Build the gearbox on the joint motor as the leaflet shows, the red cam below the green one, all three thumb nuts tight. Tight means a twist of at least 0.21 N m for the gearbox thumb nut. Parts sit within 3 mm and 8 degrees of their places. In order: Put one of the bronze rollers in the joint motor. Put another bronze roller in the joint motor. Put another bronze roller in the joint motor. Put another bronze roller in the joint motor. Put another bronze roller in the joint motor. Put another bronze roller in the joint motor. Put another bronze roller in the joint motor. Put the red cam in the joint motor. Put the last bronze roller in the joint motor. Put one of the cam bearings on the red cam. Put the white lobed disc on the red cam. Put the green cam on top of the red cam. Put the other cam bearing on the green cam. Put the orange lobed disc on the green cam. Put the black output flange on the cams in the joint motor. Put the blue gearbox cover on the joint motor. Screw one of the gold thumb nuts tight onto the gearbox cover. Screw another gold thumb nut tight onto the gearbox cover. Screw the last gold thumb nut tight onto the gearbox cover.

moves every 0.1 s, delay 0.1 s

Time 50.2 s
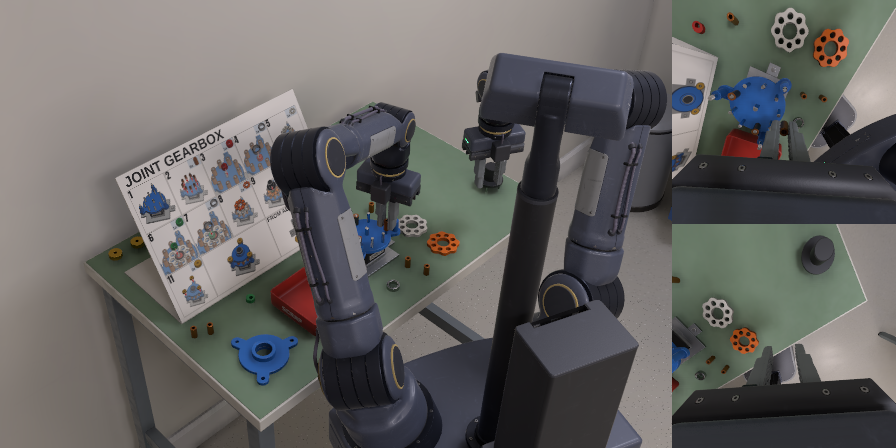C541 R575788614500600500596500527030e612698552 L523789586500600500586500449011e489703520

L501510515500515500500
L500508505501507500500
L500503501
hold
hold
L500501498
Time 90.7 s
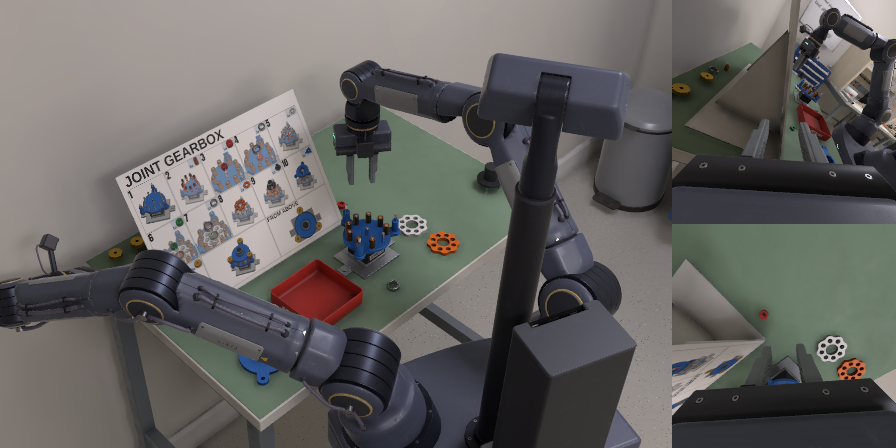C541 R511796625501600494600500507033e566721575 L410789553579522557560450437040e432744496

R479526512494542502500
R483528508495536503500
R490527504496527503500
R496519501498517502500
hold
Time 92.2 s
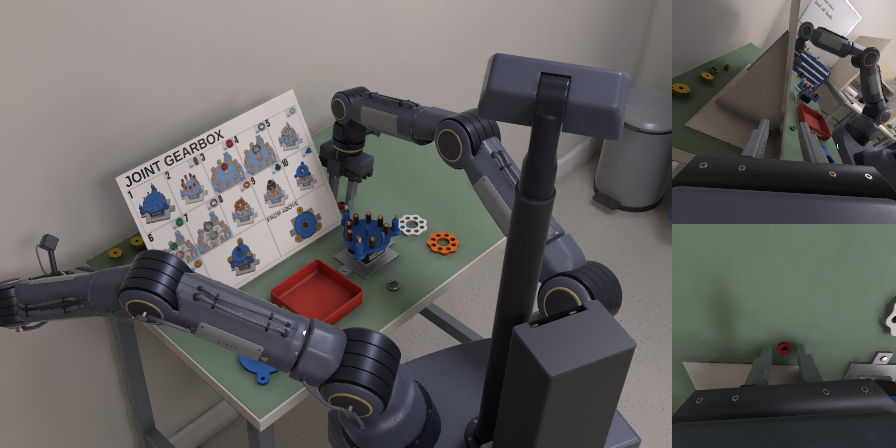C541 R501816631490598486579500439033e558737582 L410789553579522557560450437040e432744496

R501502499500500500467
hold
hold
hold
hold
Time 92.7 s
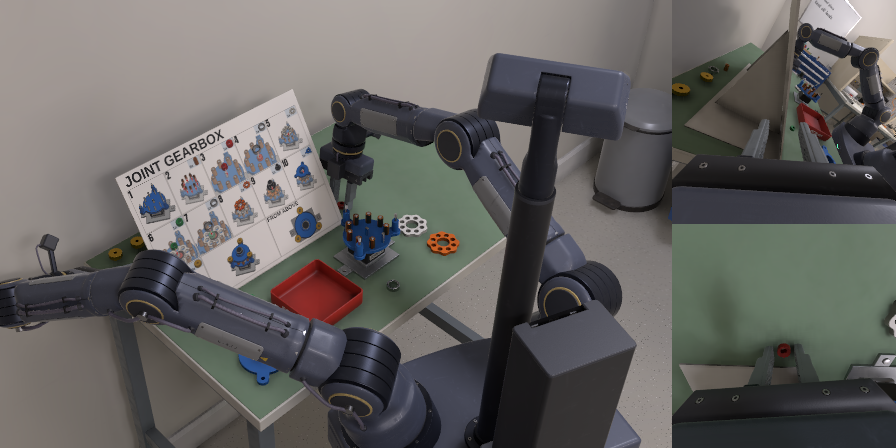C541 R501817631490598486579500439020e557738582 L410789553579522557560450437040e432744496

hold
R502498499
R506491497500495500500
R512483493500488500500
R524478486500476501500
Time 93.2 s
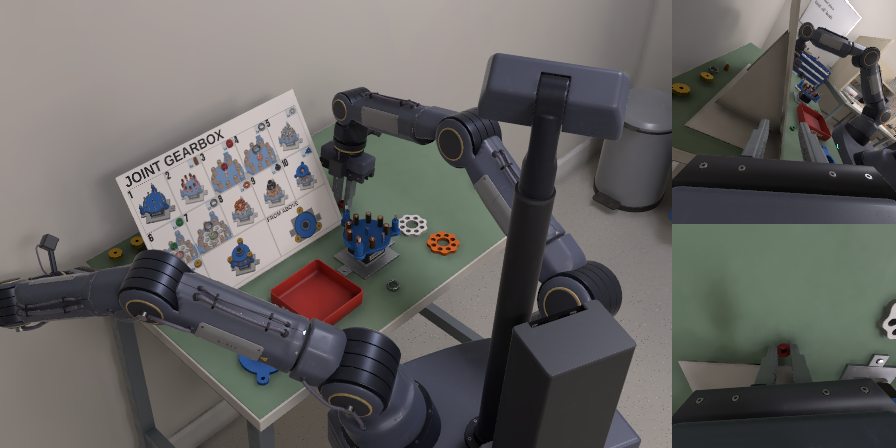C541 R502815630490599486582500443017e558737582 L410789553579522557560450437040e432744496

R534478481500465500500
R539481480500459500500
R537485480500458500500
R534488482500458500500
R532489484499458499500
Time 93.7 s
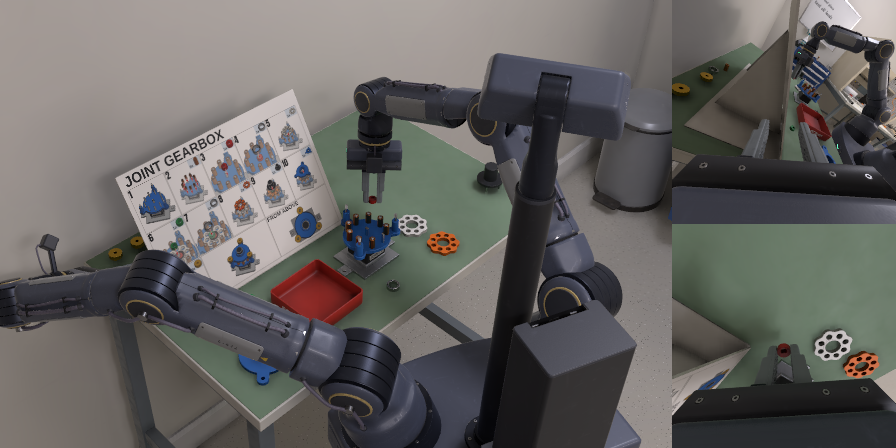C541 R519805621500599483600501506017e570722578 L410789553579522557560450437040e432744496

R532490485499459499500
R532490485500458499500
R530491485500459500500
R529492486500458500500
R530492486500457500500
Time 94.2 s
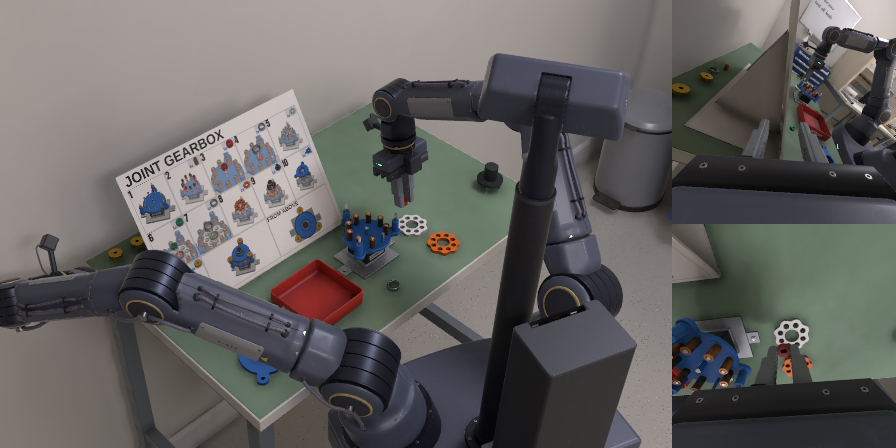C541 R535801614512599488568500573017e582713574 L410789553579522557560450437040e432744496

R530492486500458500500
R530493486500459500500
R530493485500459500500
R532493484500458499500
R534494483500458499500
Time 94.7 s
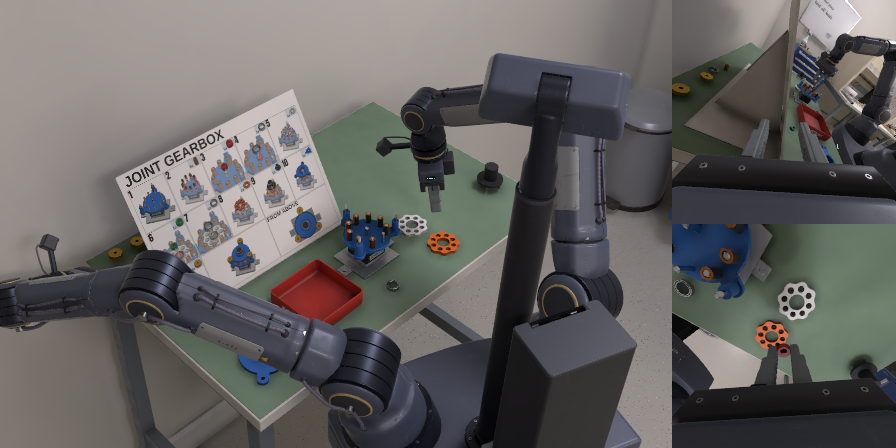C541 R551797607517599501497500600017e597705567 L410789553579522557560450437040e432744496

R536496482500460500500
R537498481500463500500
R531503484500471500500
R522507488499480500500
R511505494499490500500
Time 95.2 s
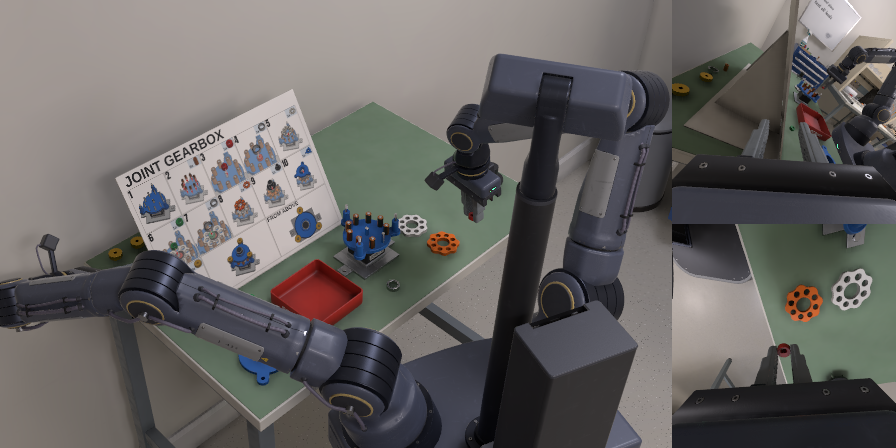C541 R568797598513598511438499578017e614699554 L410789553579522557560450437040e432744496

hold
hold
R501500499
L502499500
L508501504e502496497
L514503508500499500500e502492495
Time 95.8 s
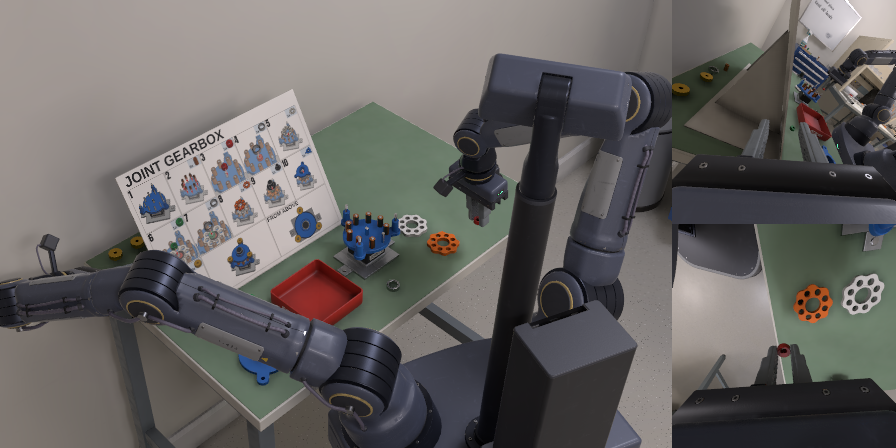C541 R570798597513599511433500575017e616698552 L411789553579522557560450437040e432744496

L519503511e504489497
L520503512
L517503510
L512502506
L506500502
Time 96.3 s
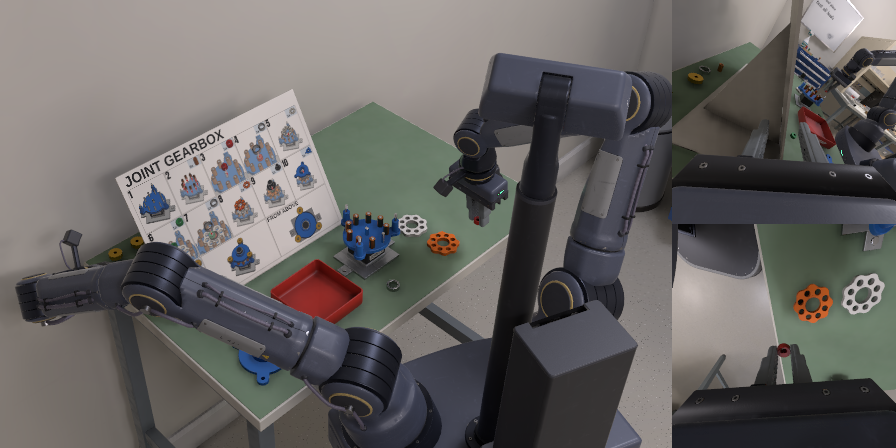C541 R570798597513599511433500575017e616698552 L419792559578522558560450438040e434739495

hold
L501499500
L501499500500500500460
hold
hold
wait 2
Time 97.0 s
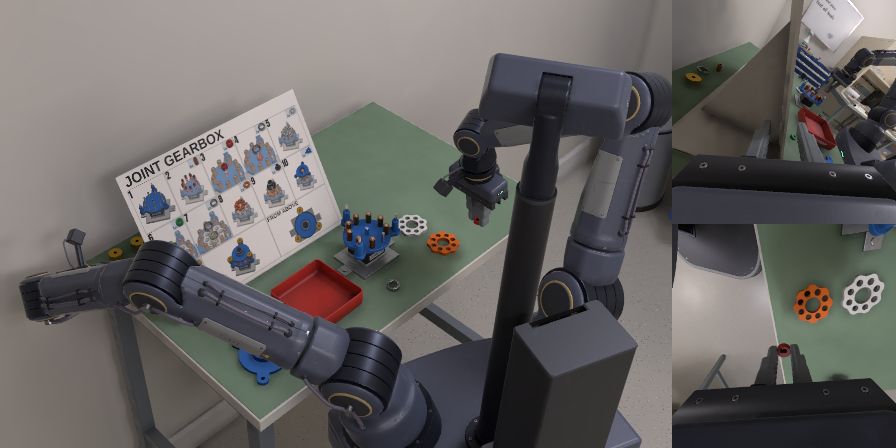C541 R570798597513599511433500575017e616698552 L420792560578522558560450438027e434738496

hold
hold
hold
L503500501
L508500505
L513500510
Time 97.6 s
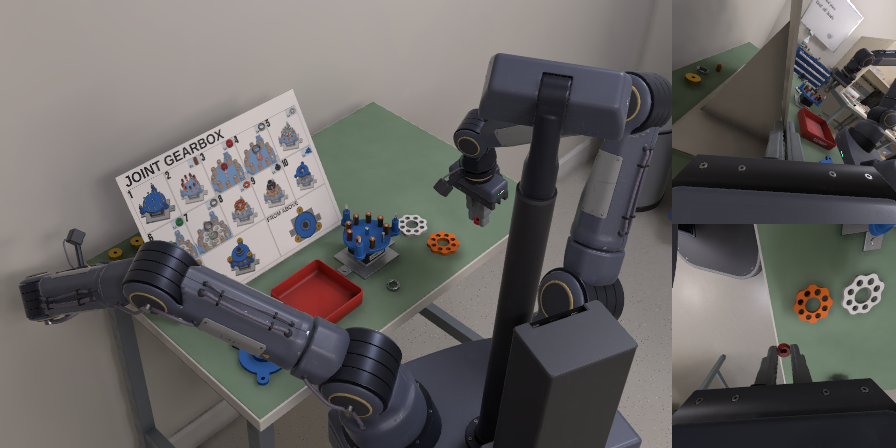C541 R570798597513599511433500575017e616698552 L420792560579522558560450438002e434738496

L516500514
L519500516
L521500518
L523500519
L525500521
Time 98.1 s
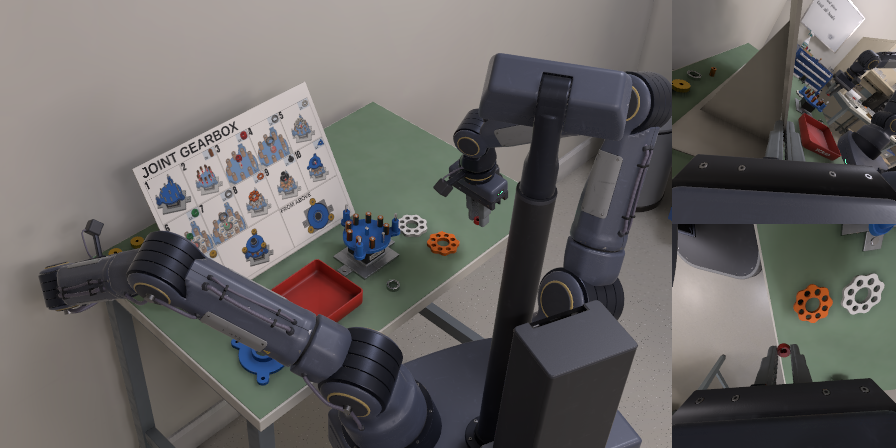C541 R570798597513599511433500575017e616698552 L428792567578522558560450438002e436735498

L527500523
L528500524499501501500
L529500525
L530500525
L530500525
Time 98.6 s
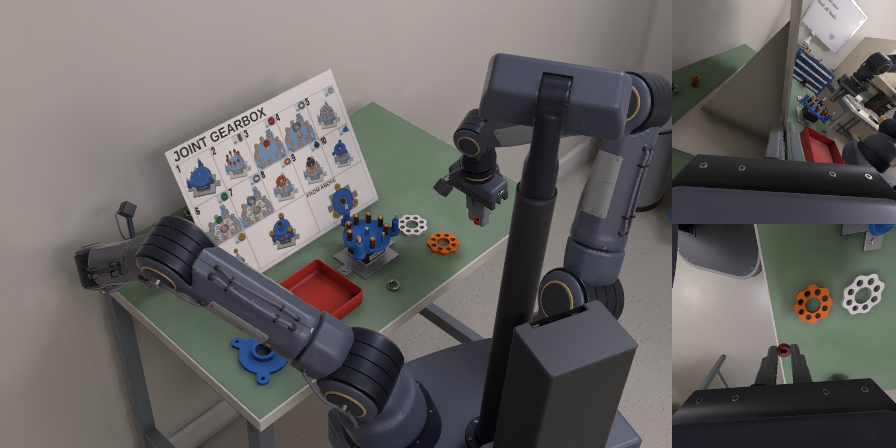C541 R570798597513599511433500575017e616698552 L441792580578522558560450438002e439731502

L530500526
L530500526
L530500525
L529499525
L528499524500501501500e509499517
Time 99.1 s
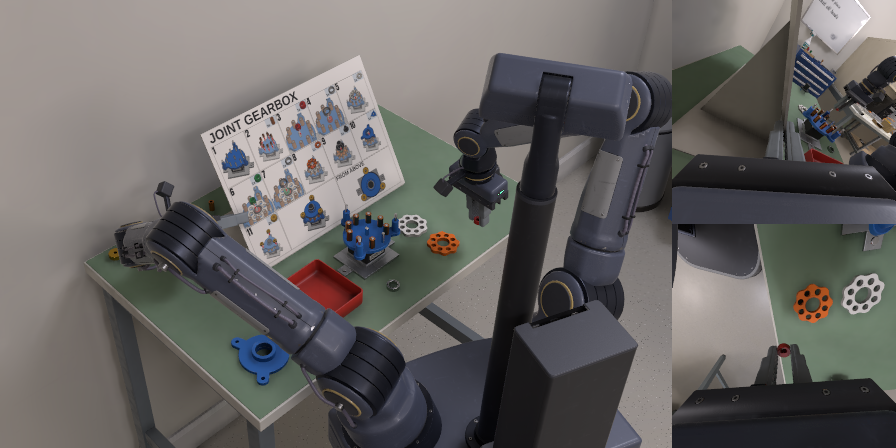C541 R570798597513599511433500575017e616698552 L456792594579522558560450438002e443730509

L528500523
L527500522
L525499521
L522499519
L521499518
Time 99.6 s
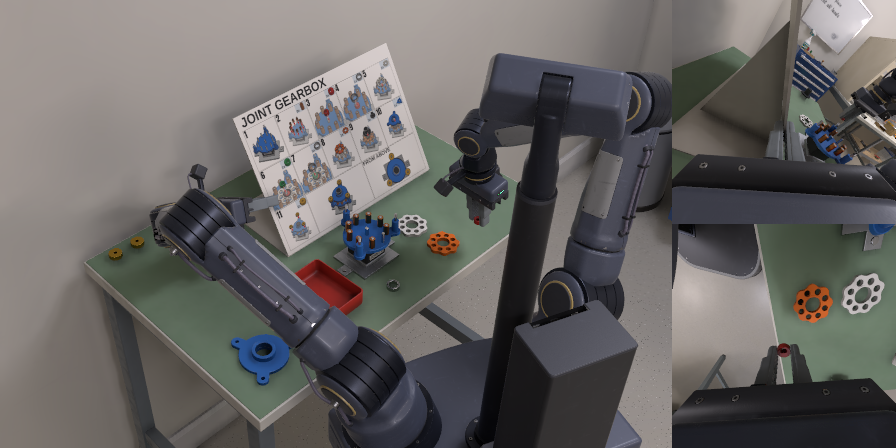C541 R570798597513599511433500575017e616698552 L469792607579522557560450437002e446730516

L519499516
L516500514
L513500511
L509500507500501501537
hold
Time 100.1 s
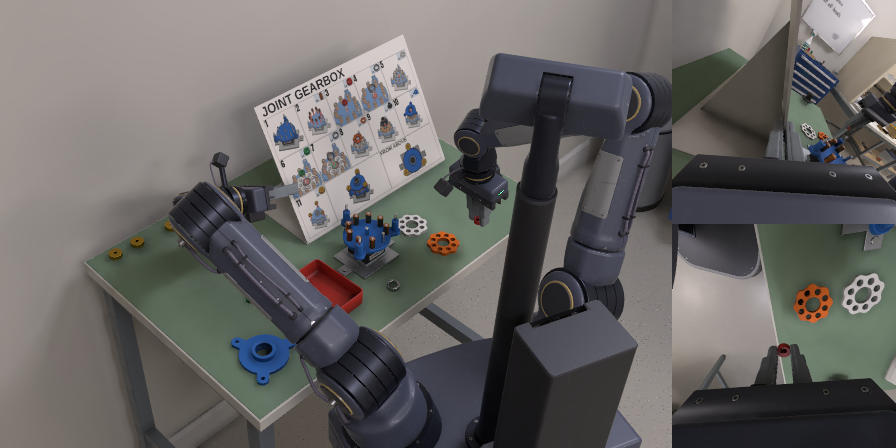C541 R570798597513599511433500575017e616698552 L478792615579522557559450437002e449731522

L502500500
L501499499
hold
hold
L497498497
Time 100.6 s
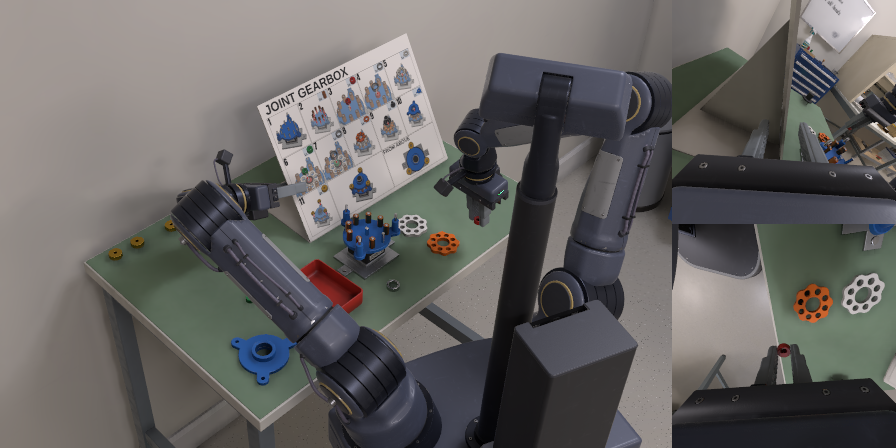C541 R570798597513599511433500575017e616698552 L479792616579522557559450437039e449732522

L492497493
L484495488
L477493483
L479493485
L490496492
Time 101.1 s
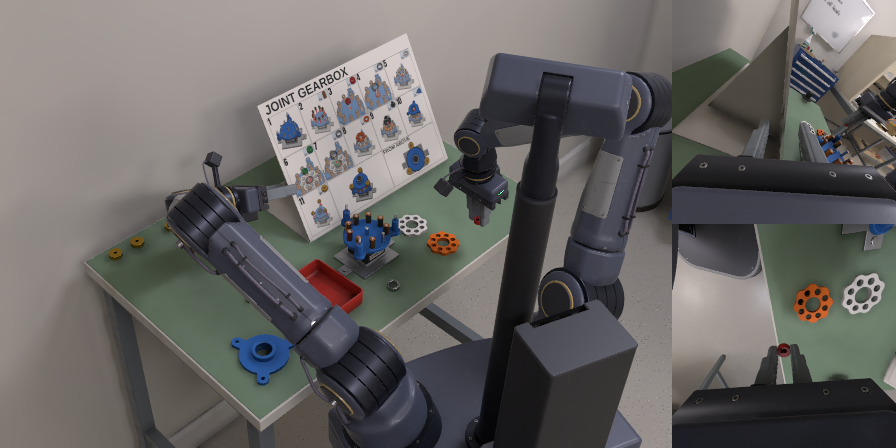C541 R570798597513599511433500575017e616698552 L473790612579522557559450437039e448730519

hold
hold
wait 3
L500500498
hold
hold
